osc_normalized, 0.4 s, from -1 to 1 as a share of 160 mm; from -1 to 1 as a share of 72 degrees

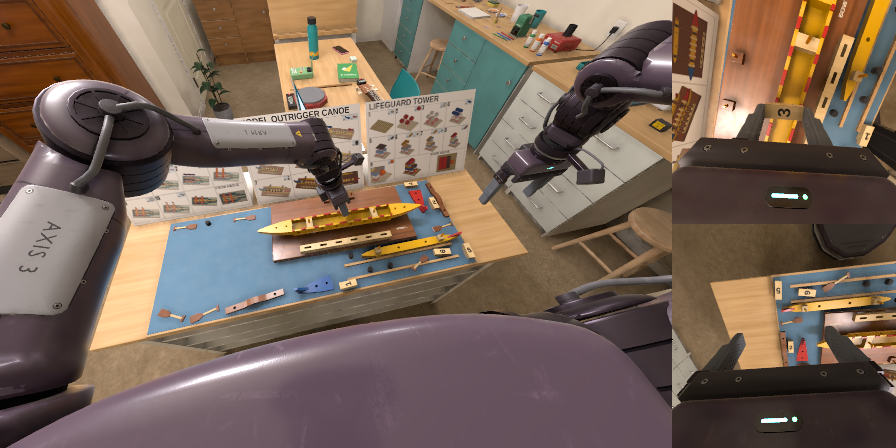R 384 -491 271, 0 0 -100, 0 100 0, 110. L 536 -119 134, 5 -26 -97, -98 -18 0, 51. Base. Camera 124 -18 684, 53 -11 -84, -20 -98 0

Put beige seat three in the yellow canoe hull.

[0.002, -0.001, -0.001, 0.000, 0.000, 0.000, -1.00, -0.035, -0.120, -0.139, -0.004, -0.001, -0.133, 0.26, 0.000, 0.000, 0.000]
